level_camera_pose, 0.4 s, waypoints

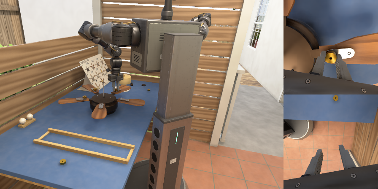R 273 370 1641, 0 100 0, -3 0 100, 40. L -171 549 1391, 0 100 0, 77 0 63, 25. Base. Camera 1436, 2 39 92, 100 -6 0
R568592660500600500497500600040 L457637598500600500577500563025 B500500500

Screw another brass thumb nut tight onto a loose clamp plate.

L457637598500600500501500600037
